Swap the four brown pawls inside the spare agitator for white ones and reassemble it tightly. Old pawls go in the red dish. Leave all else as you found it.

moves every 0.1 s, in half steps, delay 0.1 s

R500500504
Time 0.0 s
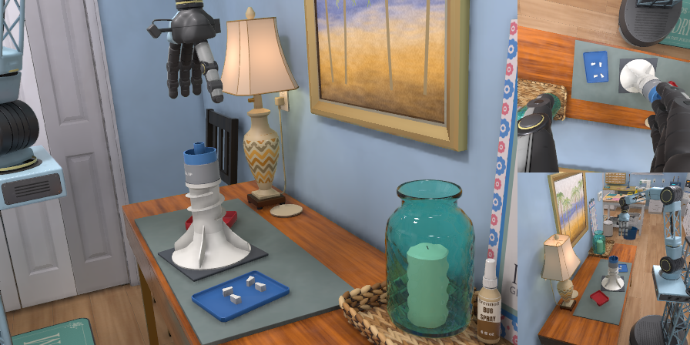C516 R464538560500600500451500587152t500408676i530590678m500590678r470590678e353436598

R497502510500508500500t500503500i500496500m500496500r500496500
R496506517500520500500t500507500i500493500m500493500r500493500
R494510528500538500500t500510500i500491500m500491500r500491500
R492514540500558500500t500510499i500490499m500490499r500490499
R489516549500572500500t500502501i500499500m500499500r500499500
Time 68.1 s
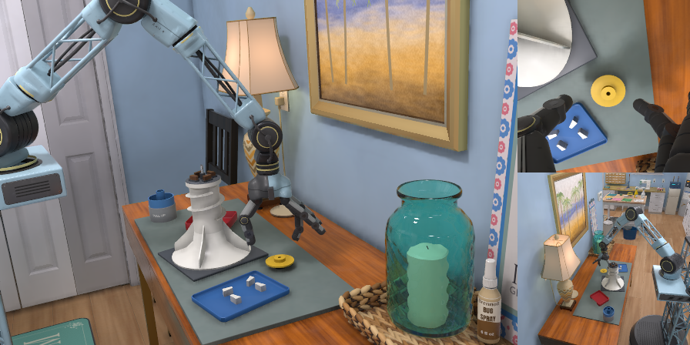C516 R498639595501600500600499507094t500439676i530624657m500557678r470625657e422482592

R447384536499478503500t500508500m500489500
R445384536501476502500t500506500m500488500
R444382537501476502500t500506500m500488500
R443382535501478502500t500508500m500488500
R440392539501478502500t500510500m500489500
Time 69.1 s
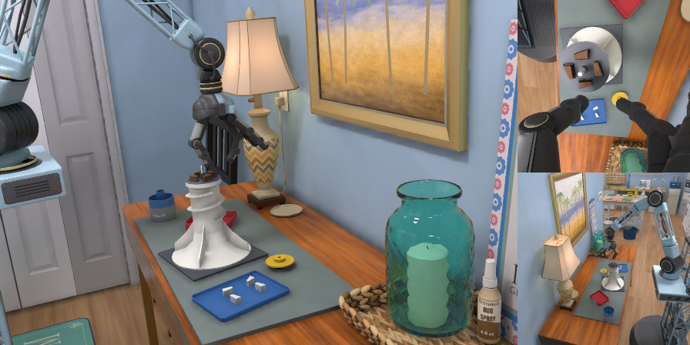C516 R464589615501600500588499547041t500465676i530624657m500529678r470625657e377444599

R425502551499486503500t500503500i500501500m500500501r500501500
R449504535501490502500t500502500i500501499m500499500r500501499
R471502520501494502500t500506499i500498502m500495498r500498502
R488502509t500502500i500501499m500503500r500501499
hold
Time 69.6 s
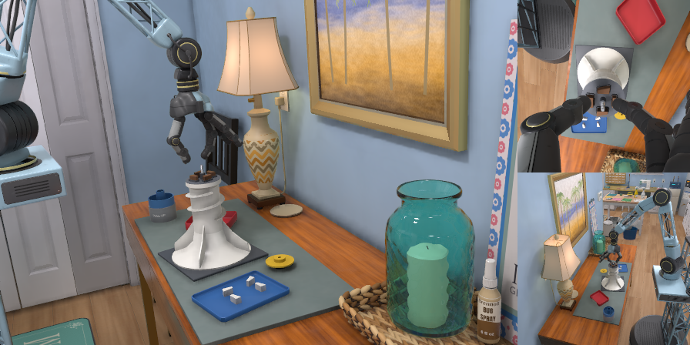C516 R449589624501600500583500556031t500469675i530622659m500523677r470622659e366440604

Rt500500501
hold
R500508504
R500516504e527514470
R499530503e535516469
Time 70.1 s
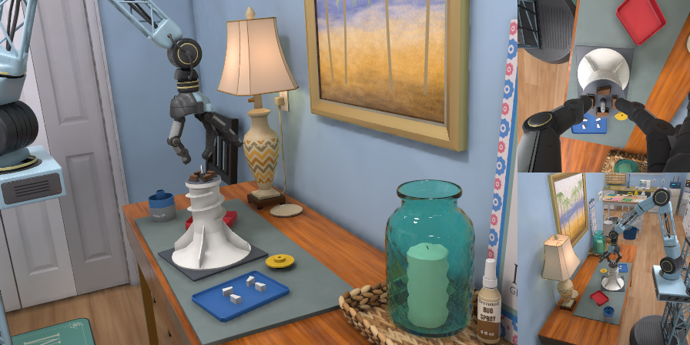C516 R449589624500600500583500556036t500469676i530624657m500528678r470624657e366440604

R498542501
R499546503
R498542505
R498528505t500504500m500497500
R497518503t500505500m500496500
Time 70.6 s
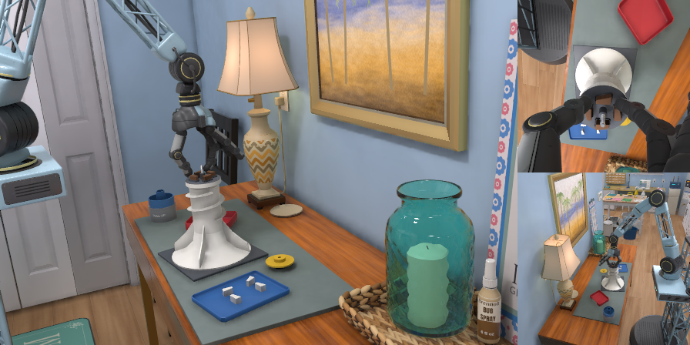C516 R449599624500600500583500556036t500469676i530624657m500528678r470624657e374443602

Rt500505500m500496500
R501504502t500505500m500496500
Rt500505500m500496500
Rt500505500m500496500
Rt500502499
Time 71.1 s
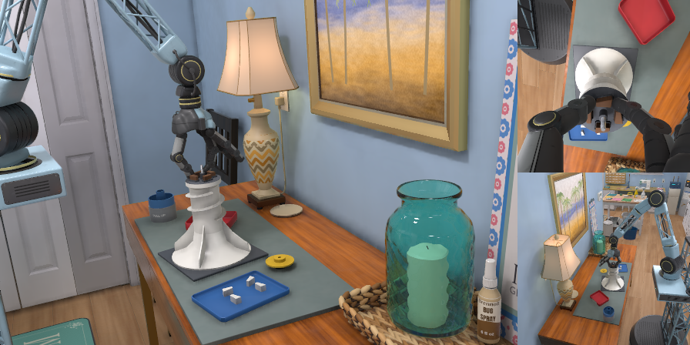C516 R449600624500600500583500556025t500475676i530624657m500523678r470624657e375444602

Rt500506498i500496504m500491497r500496504
Rt500509496i500493506m500485494r500493506
R499500503t500510496i500493506m500483493r500493506
R500490504t500511496i500492506r500492506
R497478510i500492506m500484494r500492506
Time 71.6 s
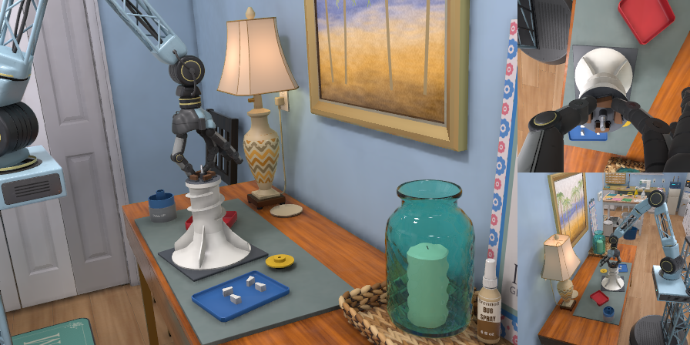C516 R449600624500600500583500556020t500477675i530619662m500521677r470619662e375444602

R499464520500504500500i500492506r500492506
R498466539500510500500i500492505r500492505
R500478560500516500500i500492505r500492505
R499506580500522500500i500492505r500492505
R500534594500528500500i500492504r500492504
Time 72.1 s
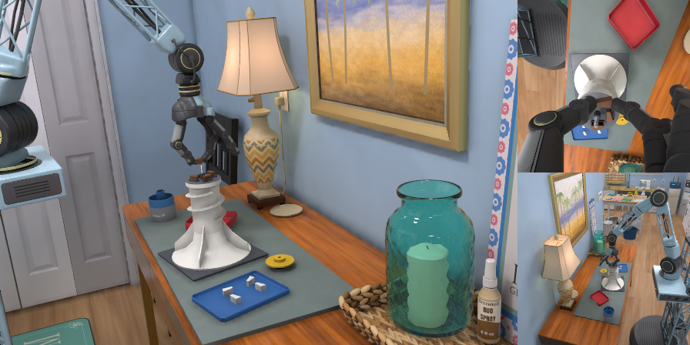C516 R449593631500600500587500550020t500477675i530607670m500521677r470607670e370441605

R500560599500532500500
R500576599500532500500
R498582595500532500500i500496502r500495502
R498584595500532500500
R498584593501532497500
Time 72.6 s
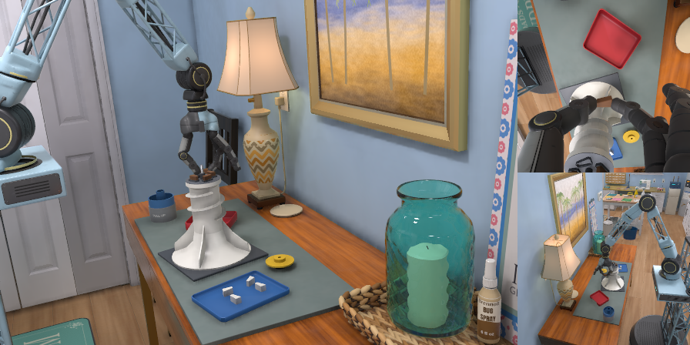C516 R449607655499600500597501524020t500477675i530598675m500521677r470598675e386449619

R498584593501530497500
R497584591501530497500
R498586589499532498500e556560555
R498584576499530498500e551558549
R499580558502526499500e545554538
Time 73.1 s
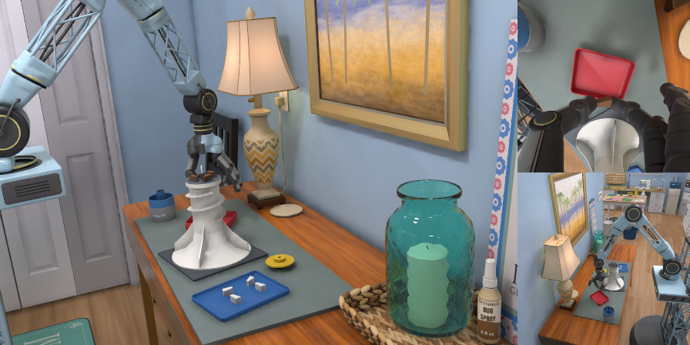C516 R449631681500600499600500492020t500478675i530595676m500521677r470595676e400463642

R500564539502522499500e537542522
R499548520501514497500
R500528506501508497500
hold
hold
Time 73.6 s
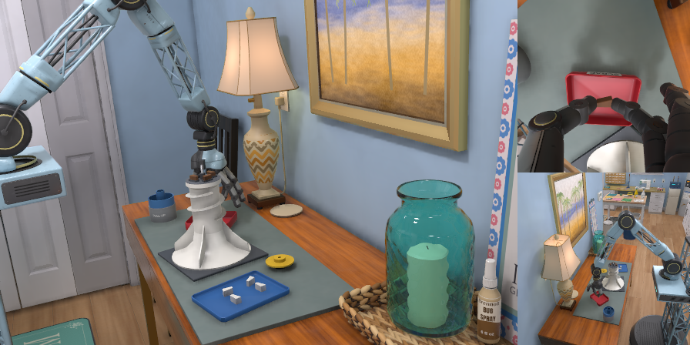C516 R449644688500600500598500478020t500478675i530595676m500521677r470595676e405474655

hold
R497502503
hold
hold
hold
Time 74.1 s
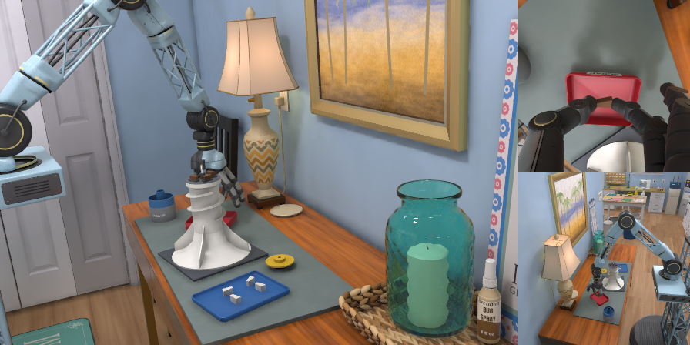C516 R449644688500600500598500478020t500478675i530595676m500521677r470595676e405474655

hold
R500512506
R503524512
R506542515
R506556515
R502556510
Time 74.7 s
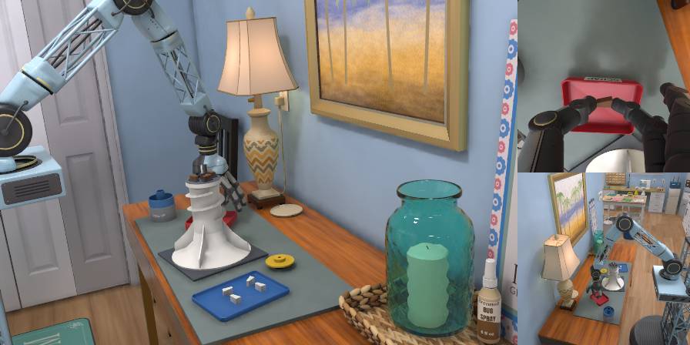C516 R450650690500600500598500478020t500478675i530595676m500521677r470595676e408478658

R500546504
R498530501
R500518500
hold
hold
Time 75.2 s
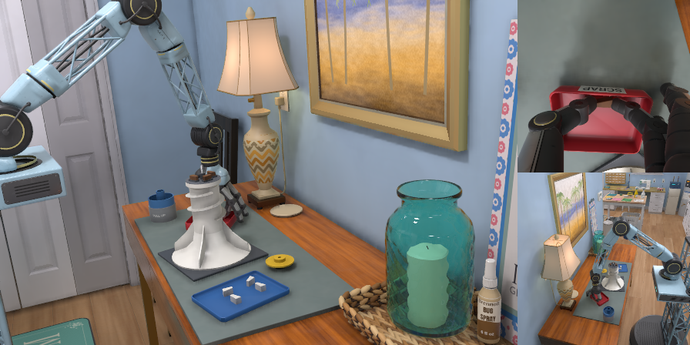C516 R450658691500600500598500478020t500478675i530595676m500521677r470595676e412485662

R499504503
hold
Rt500507498i500499500m500487496
Rt500502500i500499500m500496499
Rt500499500i500501500m500500499
Ri500501500m500501500
Rt500499500
Rt500498500m500500499
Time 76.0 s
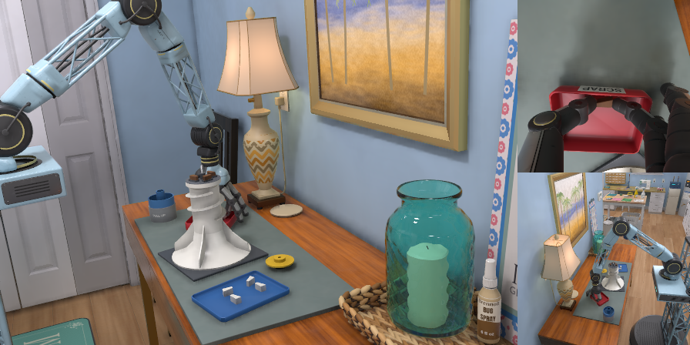C516 R450658691500600500598500478022t500477675i530595676m500523678r470595676e412485662

Rt500496500m500502500
Rt500491500i500509495m500507500r500510495
Rt500488501i500517490m500509501r500519489
Rt500488501i500517490m500510501r500520488
Rt500490501i500516489m500508501r500518488
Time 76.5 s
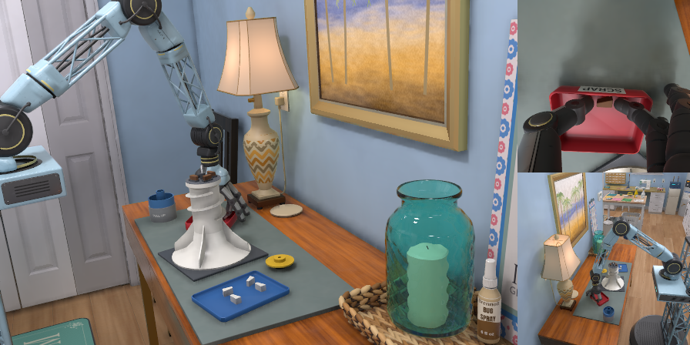C516 R450658691500600500598500478031t500472675i530600674m500527677r470600674e412485662

Rt500493501i500513490r500512491
Rt500497500i500511491m500501500r500508493
Rt500506499i500503497m500491498r500501499
Rt500512498i500493505m500484496r500494505
Rt500513497m500482495r500492506
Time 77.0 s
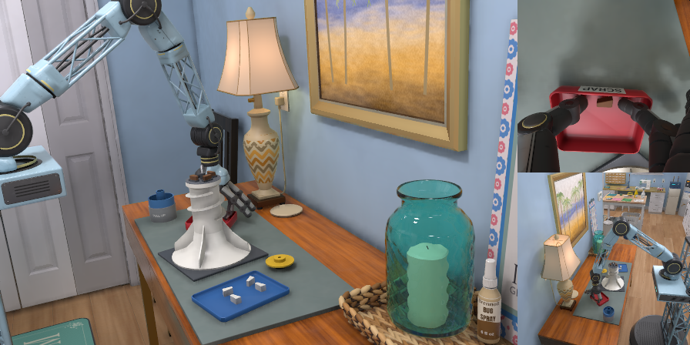C516 R450658691500600500598500478045t500463675i530623658m500532677r470623658e412485662

R501500502t500499501i500504497m500506502r500504497
R499492503i500506495
R498480501500502500500i500507495m500513504
R499462496m500505501
R500442489500504500500t500501500m500498500
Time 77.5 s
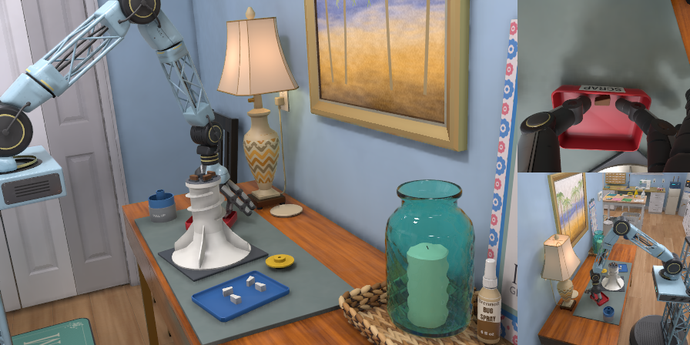C516 R450656691500600500597500477040t500467675i530623658m500530678r470625657e411483661

R502424471500510500500
R503414454500516500500t500505499i500498502m500491498r500498502e480432409
R507408435500522500500t500502500i500500499m500499500r500500499e475430398
R510408421498528501500t500503500i500499500m500495499r500499500
R509408413499530503500t500500501i500502498m500503501r500502498
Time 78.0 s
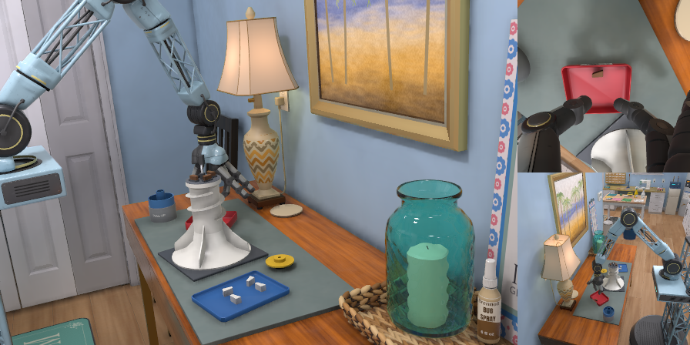C516 R451636681501600501594499467033t500469675i530623658m500526677r470623658e402468649

R509408413499530503500i500503497r500503497
R509408413498530501500i500503497r500503497
R509408413498530501500i500505496r500505496
R509410413498530501500r500503497
R510410410498532501500i500505496
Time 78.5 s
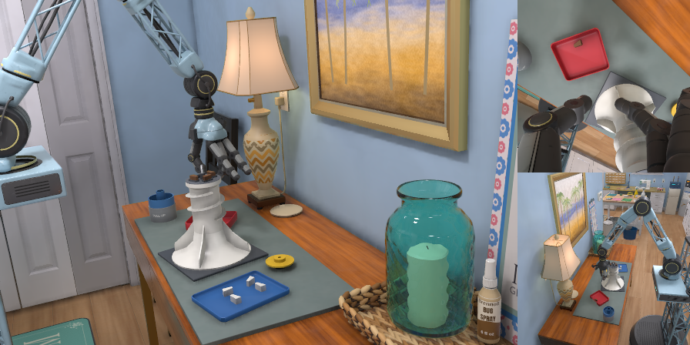C516 R454611658501600501582500442036t500469676i530620661m500528678r470620661e386451631

R511418408499532503500i500504496r500505496
R510430406499530503500i500502498r500503497
R511450408498526501500
R510470417498522501500r500505496
R508488437498516501500r500505496e511502461
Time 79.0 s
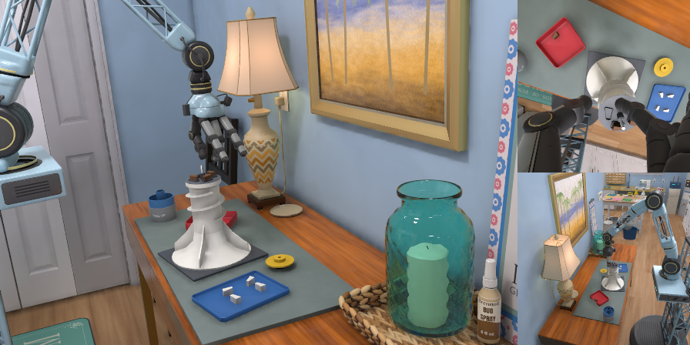C516 R457591633500600501563500422036t500469676i530625657m500528678r470620662e372442619

R504498462498512501500
R502502482
hold
Rr500501499
hold
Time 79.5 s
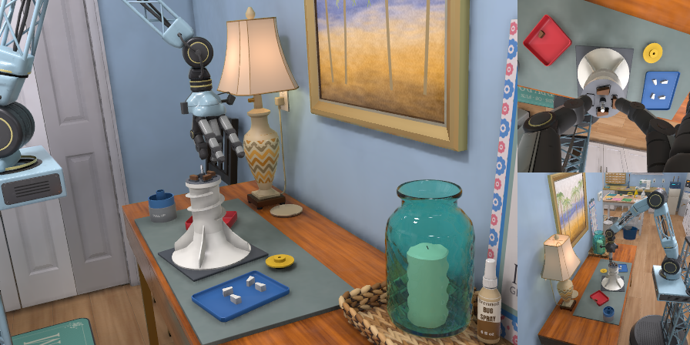C516 R458589622500600500556500417036t500469676i530625657m500528678r470624658e370441615

hold
hold
hold
R501502502
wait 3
R500510504
R498520505
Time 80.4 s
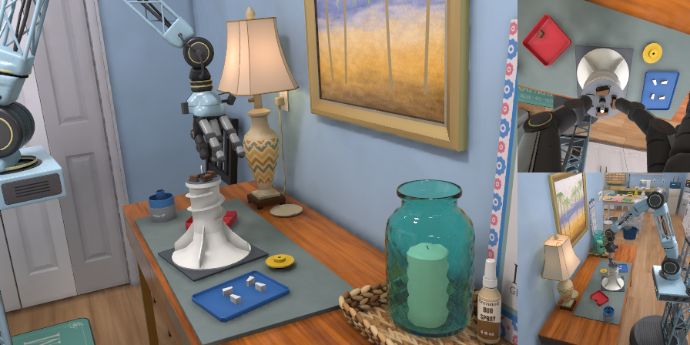C516 R458589622500600500556500417036t500469676i530625657m500528678r470625657e371442616

R498536505
R497544503
R499544503
R499536503t500502500m500498500
R499522503t500506500m500495500
